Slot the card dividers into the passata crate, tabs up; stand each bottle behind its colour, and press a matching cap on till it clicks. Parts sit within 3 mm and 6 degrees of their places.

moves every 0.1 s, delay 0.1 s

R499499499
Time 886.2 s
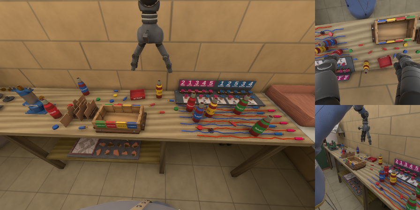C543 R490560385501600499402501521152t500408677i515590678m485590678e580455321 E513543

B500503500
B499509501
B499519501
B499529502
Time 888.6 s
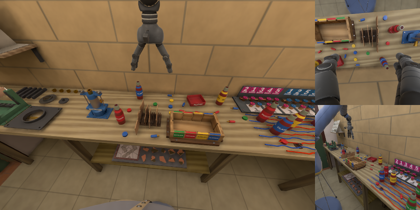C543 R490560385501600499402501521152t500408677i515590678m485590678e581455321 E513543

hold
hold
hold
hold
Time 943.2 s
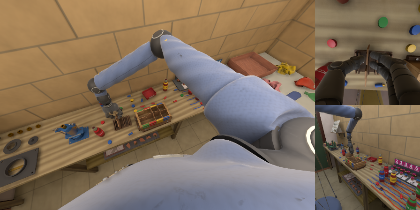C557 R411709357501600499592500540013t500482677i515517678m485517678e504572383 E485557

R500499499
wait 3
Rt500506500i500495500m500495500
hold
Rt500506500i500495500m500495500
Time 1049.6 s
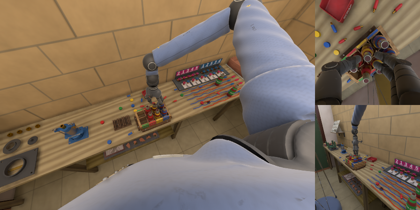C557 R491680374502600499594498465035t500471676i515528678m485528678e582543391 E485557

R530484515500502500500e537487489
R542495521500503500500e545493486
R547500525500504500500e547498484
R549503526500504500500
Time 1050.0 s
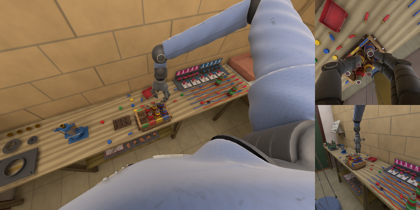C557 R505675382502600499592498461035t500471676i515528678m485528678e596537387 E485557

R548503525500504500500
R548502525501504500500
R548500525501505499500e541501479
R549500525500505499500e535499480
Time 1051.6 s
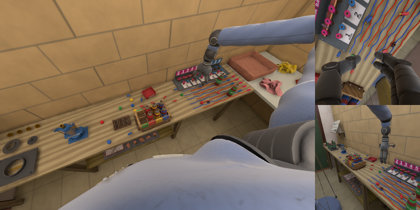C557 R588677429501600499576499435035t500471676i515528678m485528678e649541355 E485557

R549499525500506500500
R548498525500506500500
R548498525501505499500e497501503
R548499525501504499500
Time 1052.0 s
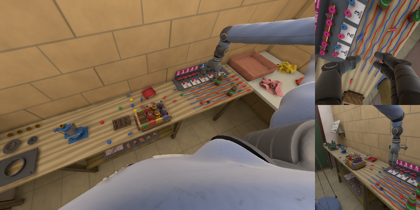C557 R609677441500600498571499429035t500471676i515528678m485528678e651543352 E485557

R549498525501505499500
R549498525501505499500
R548498525501504499500
R548499525501503499500e486518515
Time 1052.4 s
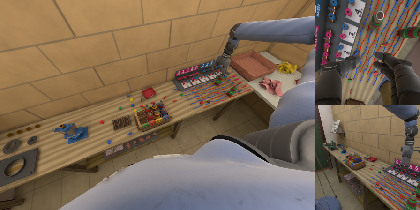C557 R631677453500600499566499425035t500471676i515528678m485528678e650544354 E485557

R546498524501503499500e481518518
R540499519501503499500
R531498517501502499500
R522499510501501499500
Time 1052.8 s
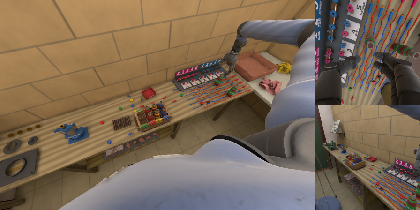C557 R649678463500600499562499422035t500470676i515528678m485528678e644549359 E485557

R512497506501501499500
R505497501
hold
R499498498
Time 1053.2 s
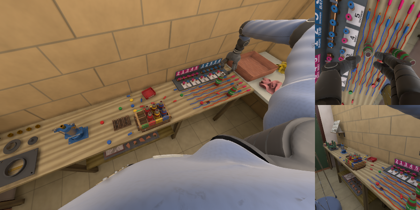C557 R654678466500600499561499421035t500470676i515528678m485528678e640551363 E485557

hold
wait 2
R499503498
R499508498
R499514498
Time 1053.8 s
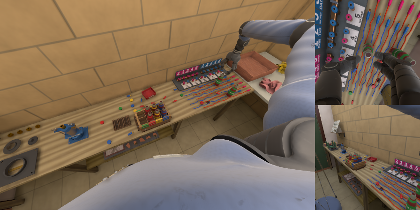C557 R654679466500600500562499421035t500470676i515528678m485528678e640551363 E485557

R500517499
R500517499
R499515498
R499510497
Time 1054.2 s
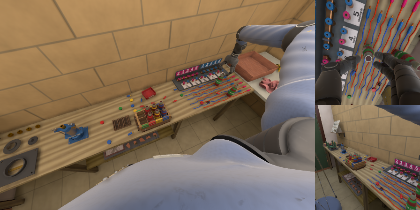C557 R655686466500600499562499421035t500470676i515528678m485528678e637556365 E485557

R499506497
R499502498
hold
hold
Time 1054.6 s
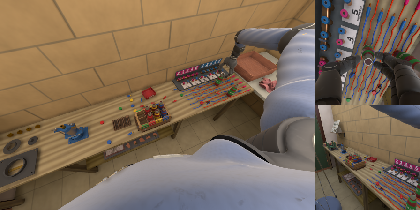C557 R655690466500600499562499421035t500470676i515528678m485528678e636558365 E485557

hold
Rt500505500i500494499m500496500
hold
Ri500495500m500496500
Rt500504500i500496500m500496500
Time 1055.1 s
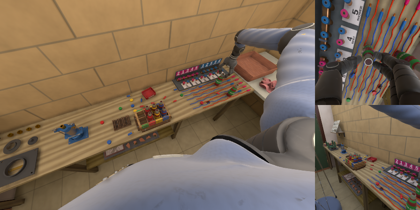C557 R655691466500600500562499421027t500475676i515524678m485525678e636559365 E485557

Rt500504500i500496500m500496500
Rt500504500i500495500m500496500
Rt500504500i500496500m500496500
Rt500504500i500496500m500496500
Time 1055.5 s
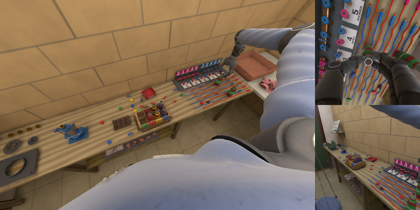C557 R655691466500600500562499421019t500479676i515519678m485521678e636558365 E485557

Rt500499500i500499500m500496500
Rt500503499i500498499m500498499
Rt500509497i500494498m500495498
Rt500513495i500492497m500493497
Rt500510496i500494498m500494498
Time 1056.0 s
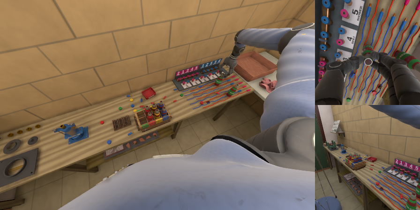C557 R655691466500600500562499421016t500480677i515517678m485519678e636559365 E485557

Ri500493498m500493498
Rt500509497i500492498
Rm500492497
Rt500510496i500492497
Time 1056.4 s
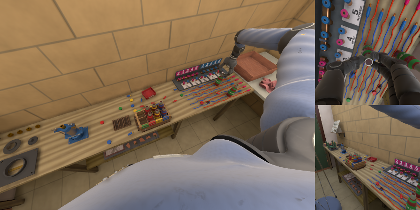C557 R655691466501600499562499421015t500481676i515517678m485519678e636559365 E485557

hold
Rt500511496
R499497497
Ri500492497m500492497
Rm500491497
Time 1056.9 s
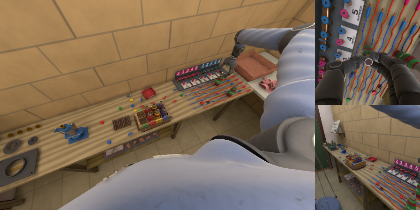C557 R655691466501600499562499421015t500481676i515517678m485519678e637558365 E485557

Rt500512496
Ri500491497
R499496498t500514494i500489496m500489496
R499491498t500517492i500487495m500486495
R499484497t500518492i500486495
R498472497t500518492m500485494
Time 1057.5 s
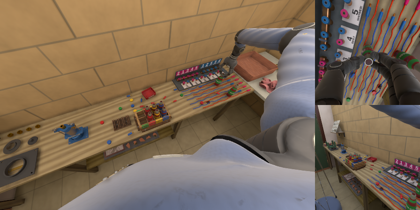C557 R655690466501600499562499421014t500481676i515517678m485519678e637558364 E485557

R496461496i500485494
R485460490
R472467484
R461477478
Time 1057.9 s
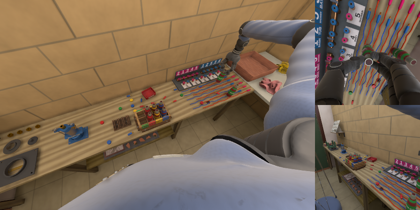C557 R652677465501600500562500421014t500482676i515516678m485519678e643550360 E485557

R454485475
R451489473
R450489473e505492494
R450488473
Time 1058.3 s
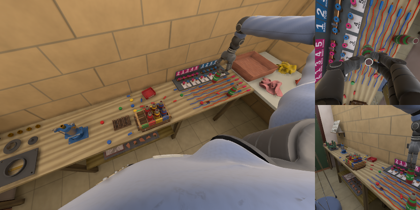C557 R634669455501600500562499421013t500482676i515516678m485519677e651545352 E485557

R449488474
R450488474
R451489473
R450488473
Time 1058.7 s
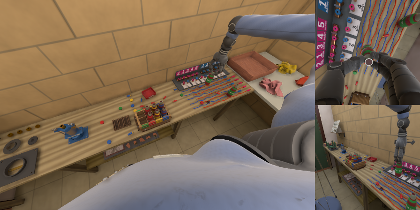C557 R614665444502600501562499421013t500482676i515516678m485519677e654542349 E485557

R450488473e495496505
R450488474e492495508
R450489474e490497510
R450489474e489498511
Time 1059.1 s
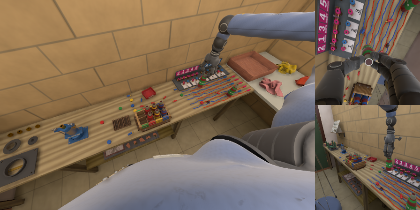C557 R593661433501600500562499421013t500482676i515516678m485519677e654540350 E485557

R450488473e489497511
R450488473e486496513
R451488473e483493515
R450488474498500500500e478486519
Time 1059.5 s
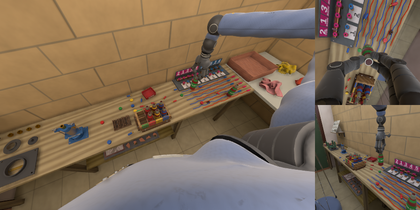C557 R572657422501600500561499421013t500482676i515516678m485519677e650538354 E485557

R450488474e477484519
R450488473e477488518
R451489472
R450487473e474493519
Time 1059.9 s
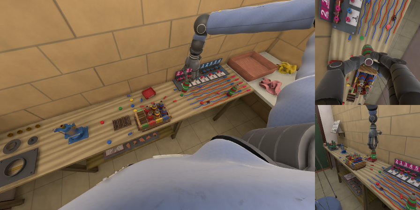C557 R552653411502600499561498421013t500482676i515516678m485519677e640531362 E485557

R451488474e470480519
R451488474e467479519
R450488474e467487519
R450490473e466494519
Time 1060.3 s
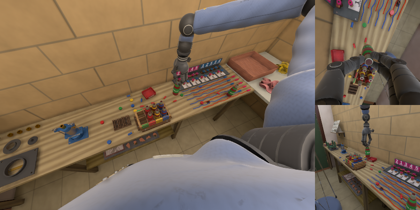C557 R531648400502600499561498421013t500482676i515516678m485519677e626524370 E485557

R450491473e464495519
R451493473e460498519
R451494473e459497518
R450496473e457498517
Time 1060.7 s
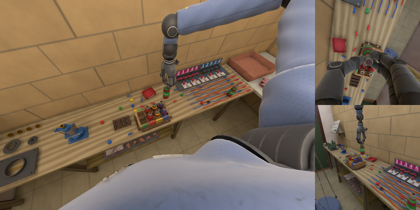C557 R511645388502600499561498421013t500482676i515516678m485519677e610521379 E485557

R450497473
R450496472499499500500
R450495473e450496513
R450495473e444480508
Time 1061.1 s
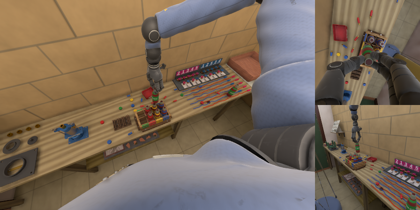C557 R490644377502600499562498421013t500482676i515516678m485519677e589520386 E485557

R450495473e447481506
R454497474e453494505
R461503478e461506505
R474518486e472517506
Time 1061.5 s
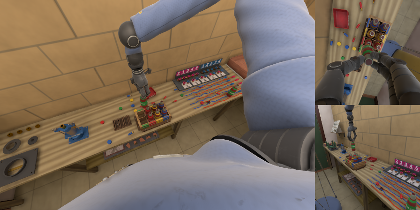C557 R470644366502600499562497422013t500482676i515516678m485519677e565514389 E485557

R486533493e482527507
R495538497e492531507
R499534498e495527505
R500523499e498519503
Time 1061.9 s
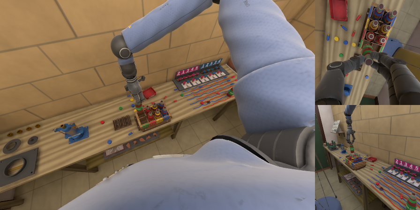C557 R463656362502600498562497422013t500482676i515516678m485519677e554523392 E485557

R500513498e501513502
R499505498e502506501
hold
hold
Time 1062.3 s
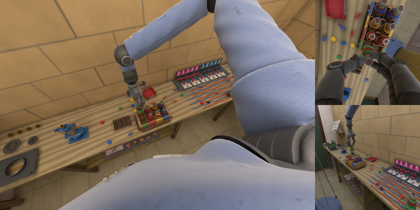C557 R463664362502600498562497422013t500482676i515516678m485519677e553528393 E485557

hold
hold
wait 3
R500498499
hold
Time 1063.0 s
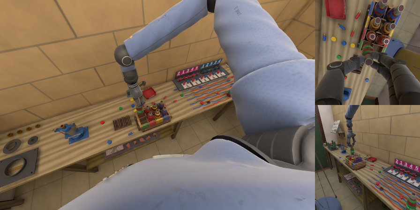C557 R463664362502600498562497422013t500482676i515516678m485519677e553528393 E485557

hold
hold
R500502499
R500506500
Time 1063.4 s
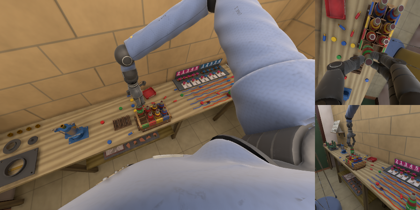C557 R463664362502600498562497422013t500482676i515516678m485519677e553528393 E485557

R500508500
R500510500
R500515499
R500520498
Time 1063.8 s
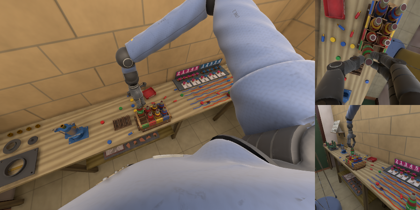C557 R463668363502600498562497422013t500482676i515516678m485519677e553531393 E485557

R499522498
R499522499
R499522498e497517501
R499521499e497515501
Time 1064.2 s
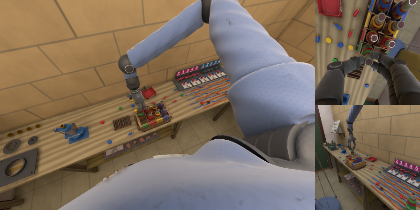C557 R463678363502600498562497422013t500482676i515516678m485519677e552539394 E485557

R500518498e499514501
R499514499e498513500
R499510499e500510500
R500506498e501506500
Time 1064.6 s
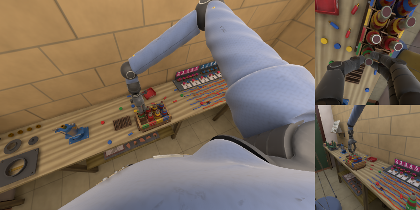C557 R463687363502600498562497422013t500482676i515516678m485519677e550545394 E485557

hold
hold
hold
hold
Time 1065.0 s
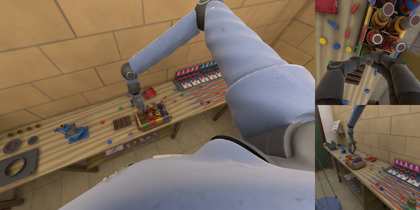C557 R463688363502600498562498422013t500482676i515516678m485519677e549545394 E485557

hold
R500499499
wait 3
R499498499
hold
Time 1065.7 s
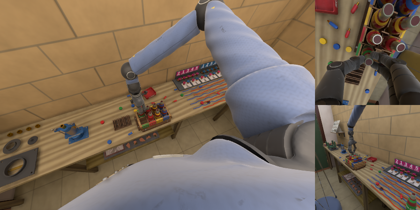C557 R463688363502600498562497422013t500482676i515516678m485519677e550545394 E485557

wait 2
R500499498t500515494i500487495m500486495
Rt500507498i500494498m500494498
Rt500499500i500501500m500501500
R499499499t500498500i500502500m500502500
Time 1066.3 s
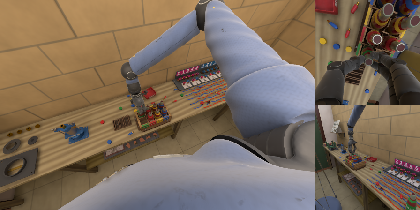C557 R463688363502600498562498422014t500481676i515517678m485519678e550545394 E485557

Rt500497500i500503500m500503500
Rt500497500i500504500m500504500
Rt500494500i500508500m500506500
Ri500509500m500507500
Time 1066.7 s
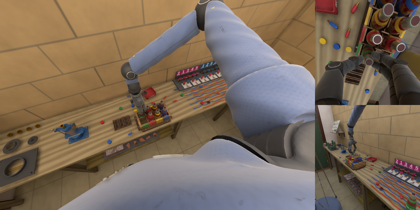C557 R463688363502600498562497422022t500478676i515520678m485523678e550545394 E485557

Rt500496500i500505500m500503500
hold
Rm500499500
Rm500499500
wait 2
R499493498t500498500i500501500m500501500
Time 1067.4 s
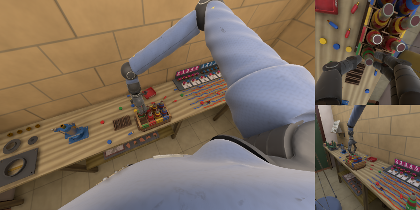C557 R463688363502600498562497422032t500473676i515527678m485527678e550545394 E485557

R500486498
R502475499t500498500
R505468501i500501500m500501500
R517473504
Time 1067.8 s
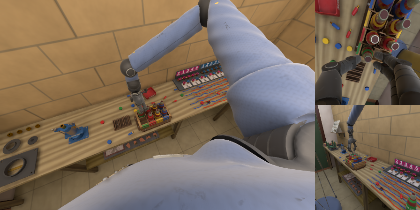C557 R464680363502600498562498422035t500471676i515528678m485528678e551542394 E485557

R532485508e535487497
R544496513e547492496
R550502515500501500500e553498494
R553503515e556500491
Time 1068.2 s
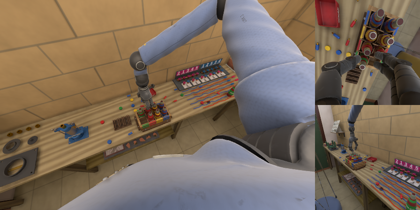C557 R479675368502600498562498421035t500470676i515528678m485528678e565535393 E485557

R553502514e557499489
R552500515e558500486
R552499514e555498484
R553500514500501499500e554498482
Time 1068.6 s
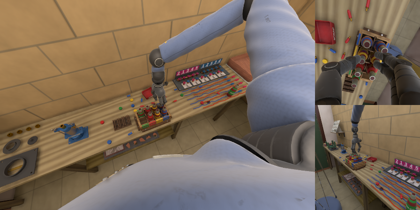C557 R498676374501600498561498421035t500470676i515528678m485528678e589534388 E485557

R553498516e555497479
R553499515e552500477
R553499515e551500475
R552498515501501500500e551500472
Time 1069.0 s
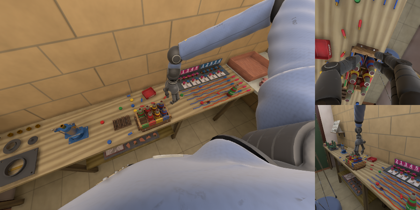C557 R524677382501600498561498421035t500470676i515528678m485528678e612533380 E485557

R552499515e550504470
R552499514e552517467
R553499515e554529463
R554500515e548524463
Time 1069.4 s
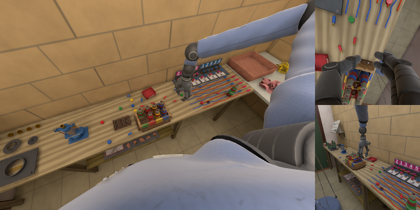C557 R547677389501600498560498420035t500470676i515528678m485528678e634536367 E485557

R554500515501501499500e539512466
R552499515e532504469
R552498515e529501470
R552499515e528502470
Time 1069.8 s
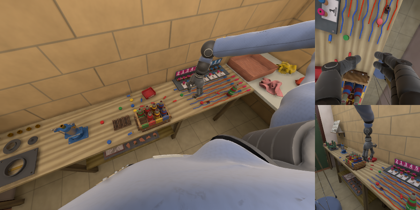C557 R566677396501600499559499420035t500470676i515528678m485528678e651542352 E485557

R553499514500501500500e527510469
R553499514e525514470
R554499515
R553499515501501499500
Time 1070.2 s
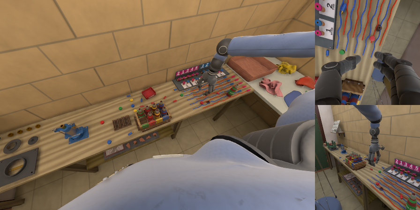C557 R592678404500600498559499419035t500470676i515528678m485528678e663546339 E485557

R551500514
R552499514
R553498515
R552498515
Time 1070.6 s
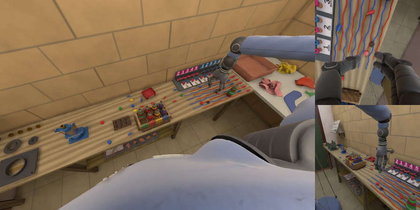C557 R615678411500600499558499419035t500470676i515528678m485528678e670548330 E485557

R553498515501501499500
R553499515
R552499514
R552499514
